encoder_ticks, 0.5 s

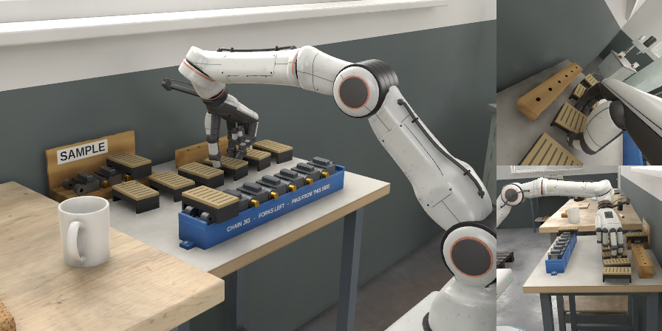R joints -5 39 58 -68 99 60, 765 -73 42, -1 0 -100, 16 -99 0, 53, tips 21 29 176, 34 103 178, 9 103 178, -14 57 87, -30 57 79. Torso joints 310. Base. Camera -295 1049 538, 63 -71 -32, -75 -66 2
1994,2489,2707,1279,3171,2729,53,21,29,176,34,103,178,9,103,178,-14,57,87,-30,57,79,310,0,0,2048

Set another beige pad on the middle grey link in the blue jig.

1993,2485,2685,1267,3202,2703,38,23,60,169,32,87,175,8,87,174,-15,58,80,-30,58,73,310,0,0,2048
